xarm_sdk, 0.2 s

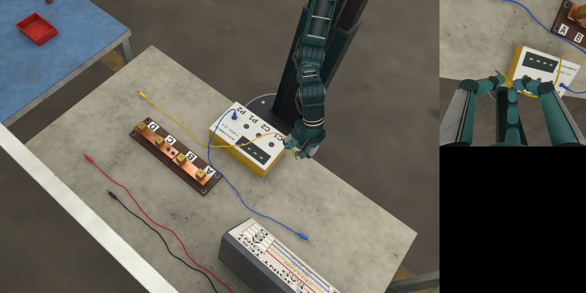R 514 252 203, 10 -18 -98, -20 -97 16, 13, tips 0 -25 152, 9 5 149, -9 5 150. Base. Camera 1105 394 1228, -37 -28 -89, -66 75 4
arm.set_servo_cartesian([513.6, 251.9, 203.2, 170.8, -7.5, -10.2])
arm.set_gripper_position(78)
arm.move_thumb(0.0, -25.1, 152.2)
arm.move_index(8.6, 4.9, 149.5)
arm.move_middle(-8.7, 5.0, 149.8)
base.move(0.0, 0.0, 0.0)

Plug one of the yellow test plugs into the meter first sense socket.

arm.set_servo_cartesian([507.4, 213.1, 202.3, 165.9, -5.4, -15.7])
arm.set_gripper_position(0)
arm.move_thumb(0.0, -25.1, 152.6)
arm.move_index(-0.6, 0.9, 143.9)
arm.move_middle(1.9, 0.3, 143.4)
